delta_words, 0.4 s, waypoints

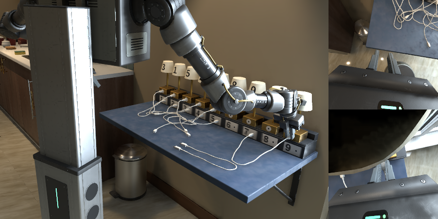R 567 511 1176, 34 89 29, 65 0 -76, 12. L -351 404 1533, 45 82 35, 61 0 -79, 25. Base. Camera 604, 1 33 94, 100 -3 0

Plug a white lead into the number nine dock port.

R left 18 up 23 near 15 tipaway 0 open 13 L right 0 B500500500
